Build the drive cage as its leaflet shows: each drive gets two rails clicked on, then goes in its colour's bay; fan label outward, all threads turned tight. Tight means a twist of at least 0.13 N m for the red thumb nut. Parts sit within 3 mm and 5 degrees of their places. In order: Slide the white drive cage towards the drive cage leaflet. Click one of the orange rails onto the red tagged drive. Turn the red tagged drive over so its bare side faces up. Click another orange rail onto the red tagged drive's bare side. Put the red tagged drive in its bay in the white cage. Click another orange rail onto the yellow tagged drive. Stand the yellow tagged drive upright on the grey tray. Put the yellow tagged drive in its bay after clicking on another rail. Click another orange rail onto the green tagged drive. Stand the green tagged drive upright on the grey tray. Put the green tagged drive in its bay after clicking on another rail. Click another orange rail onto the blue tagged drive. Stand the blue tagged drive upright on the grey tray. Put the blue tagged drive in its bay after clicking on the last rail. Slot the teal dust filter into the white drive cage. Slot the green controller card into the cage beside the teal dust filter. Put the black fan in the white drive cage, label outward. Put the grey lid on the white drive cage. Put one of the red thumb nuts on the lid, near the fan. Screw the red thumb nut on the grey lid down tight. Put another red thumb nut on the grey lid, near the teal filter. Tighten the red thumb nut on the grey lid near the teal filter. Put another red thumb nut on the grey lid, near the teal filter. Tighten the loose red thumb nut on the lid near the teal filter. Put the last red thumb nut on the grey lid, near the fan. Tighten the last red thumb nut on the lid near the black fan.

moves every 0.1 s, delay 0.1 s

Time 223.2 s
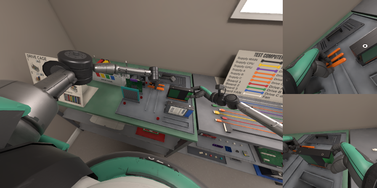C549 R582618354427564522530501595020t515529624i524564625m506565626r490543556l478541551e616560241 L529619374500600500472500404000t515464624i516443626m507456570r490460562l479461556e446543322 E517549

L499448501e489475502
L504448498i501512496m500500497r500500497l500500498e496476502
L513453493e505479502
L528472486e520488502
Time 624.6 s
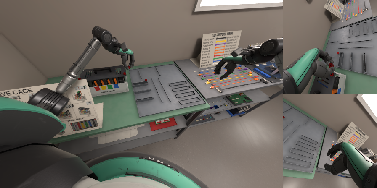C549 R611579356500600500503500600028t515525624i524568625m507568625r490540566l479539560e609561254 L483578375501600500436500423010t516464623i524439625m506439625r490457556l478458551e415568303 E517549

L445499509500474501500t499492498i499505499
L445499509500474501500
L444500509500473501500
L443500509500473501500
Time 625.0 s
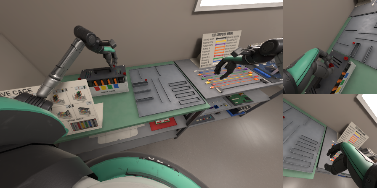C549 R611579356500600500503500600028t515525624i524568625m507568625r490540566l479539560e609561254 L456578380500600500476500403010t515465624i523440625m506439625r490457556l478458551e405566296 E517549

L444499509500474501500
L444499509501474500500
L444500509501474500500
L444502509500476501500
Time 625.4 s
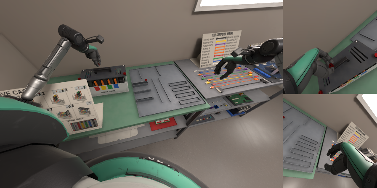C549 R611579356500600500503500600028t515525624i524568625m507568625r490540566l479539560e609561254 L434578384501600500511500401010t515465624i523440625m506439625r490457556l478458551e398563291 E517549

L444505509500479501500
L445511508500484501500
L448514508500489501500
L460514507500494501500
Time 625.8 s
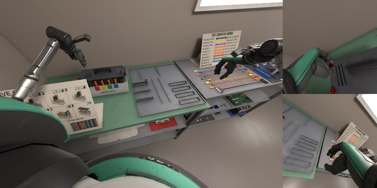C549 R611579356500600500503500600028t515525624i524568625m507568625r490540566l479539560e609561254 L410580388501600500541500409010t515465624i523440625m506439625r490457556l478458551e395561289 E517549

L473511504
L487506502
hold
L500500500
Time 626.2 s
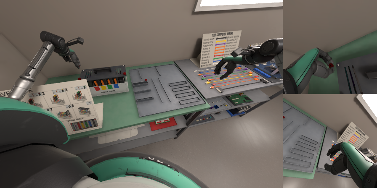C549 R611579356500600500503500600028t515525624i524568625m507568625r490540566l479539560e609561254 L397585390500600500546500411010t515465624i523440625m506439625r490457556l478458551e394561288 E517549

Lt501491497i499504498
hold
hold
L505505504
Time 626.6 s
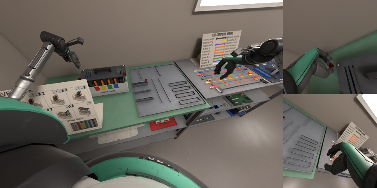C549 R611579356500600500503500600028t515525624i524568625m507568625r490540566l479539560e609561254 L397585390500600500546500411010t515465624i523440625m506439625r490457556l478458551e394561288 E517549

L508510507
L508512507
L505512504
L502507502
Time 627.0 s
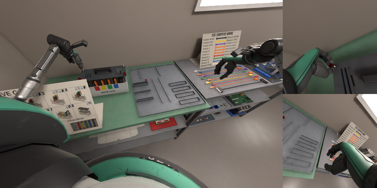C549 R611579356500600500503500600028t515525624i524568625m507568625r490540566l479539560e609561254 L400589393500600500546500411010t515465624i523440625m506439625r490457556l478458551e396562289 E517549

hold
hold
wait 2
L500500500
L500502500
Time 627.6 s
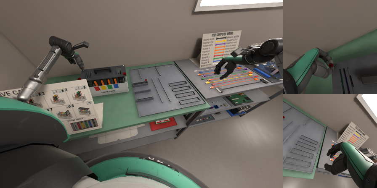C549 R611579356500600500503500600028t515525624i524568625m507568625r490540566l479539560e609561254 L400591393500600500546500411010t515465624i523440625m506439625r490457556l478458551e397563289 E517549

L500504500
L500504499
L500504499
L500504500
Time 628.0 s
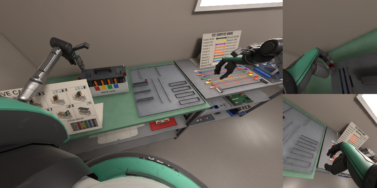C549 R611579356500600500503500600028t515525624i524568625m507568625r490540566l479539560e609561254 L400592393500600500546500411010t515465624i523440625m506439625r490457556l478458551e397563289 E517549

L500504500
L501504500
hold
L500500500
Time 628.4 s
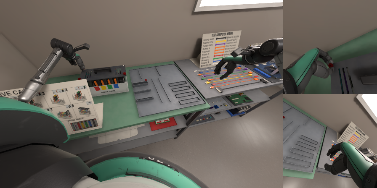C549 R611579356500600500503500600028t515525624i524568625m507568625r490540566l479539560e609561254 L400593393500600501546501411010t515465623i523440625m506439625r490457556l478458551e397564289 E517549

hold
hold
hold
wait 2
L500500500499520500500t502490497m501506498
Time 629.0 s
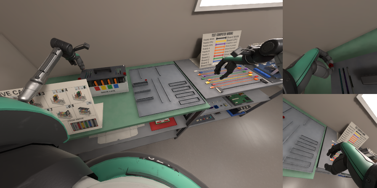C549 R611579356500600500503500600028t515525624i524568625m507568625r490540566l479539560e609561254 L400593393500600500546500411010t515465623i523440625m506439625r490457556l478458551e397564289 E517549

L500499501499540500500
L500499501500548499500
L500499500500548499500
L500499500500548500500
